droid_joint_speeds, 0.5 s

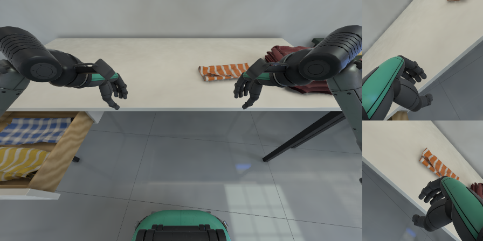R joints 50 49 -19 130 47 -96 34, 514 -205 874, 3 0 -100, 99 16 3, 36, tips 15 21 125, 21 72 125, 4 72 125, -13 73 121, -28 75 109. L joints 54 56 -25 130 52 -91 39, 514 206 871, 2 0 -100, -99 15 -2, 35, tips 15 -22 124, 21 -72 125, 4 -72 125, -12 -73 121, -27 -75 109. Torso joints 127. Base. Head 0 35. Camera 210 0 1151, 61 0 -79, 0 -100 0

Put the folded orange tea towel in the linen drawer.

[0.00, 0.00, 0.00, 0.00, 0.00, 0.00, 0.00, 0.62, 0.000, 0.000, 0.000, 0.000, 0.000, 0.000, 0.000, 0.000, 0.000, 0.000, 0.000, 0.000, 0.000, 0.000, 0.000, 0.00, 0.00, 0.00, 0.00, 0.00, 0.00, 0.00, 0.63, 0.000, 0.000, 0.000, 0.000, 0.000, 0.000, 0.000, 0.000, 0.000, 0.000, 0.000, 0.000, 0.000, 0.000, 0.000, 0.000, 0.039, -0.259, 0.003, 0.00, 0.00]
